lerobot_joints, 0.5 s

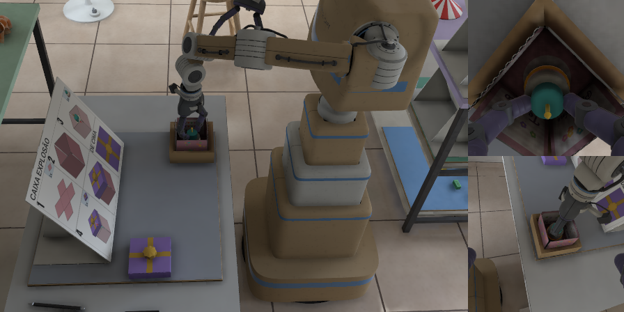R joints 103 38 -89 141 -52 -19 -158, 335 -40 300, 33 66 -68, 94 -27 20, 126, tips 0 -74 146, 0 74 147. L joints 94 -6 -129 56 -58 23 -157, 467 106 77, 0 0 -100, -70 -71 0, 26, tips 0 23 145, 0 -20 146. Torso joints 504. Base. Camera 457 1239 1203, -7 -67 -73, -100 6 5
{"right_j1.pos": 102.6, "right_j2.pos": 37.6, "right_j3.pos": -88.8, "right_j4.pos": 140.6, "right_j5.pos": -51.8, "right_j6.pos": -19.0, "right_j7.pos": -158.3, "right_grip.pos": 100, "right_thumb_x.pos": 0.0, "right_thumb_y.pos": -74.4, "right_thumb_z.pos": 146.1, "right_index_x.pos": 0.0, "right_index_y.pos": 73.6, "right_index_z.pos": 146.7, "left_j1.pos": 94.1, "left_j2.pos": -6.5, "left_j3.pos": -128.5, "left_j4.pos": 55.5, "left_j5.pos": -58.0, "left_j6.pos": 23.4, "left_j7.pos": -157.1, "left_grip.pos": 20, "left_thumb_x.pos": 0.0, "left_thumb_y.pos": 22.8, "left_thumb_z.pos": 145.4, "left_index_x.pos": 0.0, "left_index_y.pos": -19.6, "left_index_z.pos": 146.0, "t1.pos": 503.9, "forward.pos": 0.0, "left.pos": 0.0, "turn_left.pos": 0.0}

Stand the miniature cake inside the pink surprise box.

{"right_j1.pos": 102.5, "right_j2.pos": 37.6, "right_j3.pos": -88.8, "right_j4.pos": 140.6, "right_j5.pos": -51.8, "right_j6.pos": -19.0, "right_j7.pos": -158.4, "right_grip.pos": 100, "right_thumb_x.pos": 0.0, "right_thumb_y.pos": -74.4, "right_thumb_z.pos": 146.1, "right_index_x.pos": 0.0, "right_index_y.pos": 73.6, "right_index_z.pos": 146.8, "left_j1.pos": 90.6, "left_j2.pos": -8.0, "left_j3.pos": -130.6, "left_j4.pos": 51.5, "left_j5.pos": -55.7, "left_j6.pos": 23.2, "left_j7.pos": -157.8, "left_grip.pos": 9, "left_thumb_x.pos": 0.0, "left_thumb_y.pos": 12.3, "left_thumb_z.pos": 142.0, "left_index_x.pos": 0.0, "left_index_y.pos": -4.9, "left_index_z.pos": 140.9, "t1.pos": 503.9, "forward.pos": 0.0, "left.pos": -0.2, "turn_left.pos": 0.0}
